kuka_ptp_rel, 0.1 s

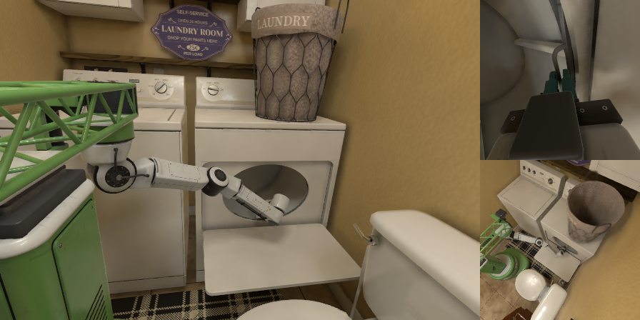R joints 58 76 129 39 115 74 151, 701 -607 411, 72 9 -68, -69 0 -73, 13. Torso joints 19. Camera -379 -248 1089, 93 -18 -31, -18 -98 5

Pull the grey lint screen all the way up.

GRIP(0.0)
